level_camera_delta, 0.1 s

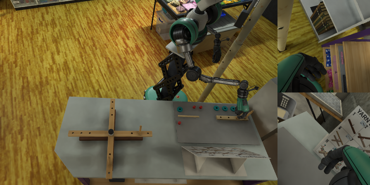R 782 1051 630, -1 100 0, 17 0 -99, 34, tips 15 22 125, 24 71 126, 7 71 125, -10 40 66, -22 40 59. L 808 1132 1252, -48 41 -77, -70 -71 7, 52, tips 15 -13 124, 21 -80 125, 4 -81 125, -12 -80 121, -27 -83 110. Base. Camera 2077, 6 80 59, 100 -8 0

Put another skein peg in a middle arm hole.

R498499499500500499501t500500500i500499500m500499500r500501499l500500500 L498499499500500500500t500501500i500500500m500499500r500500500l500501500 B507524538
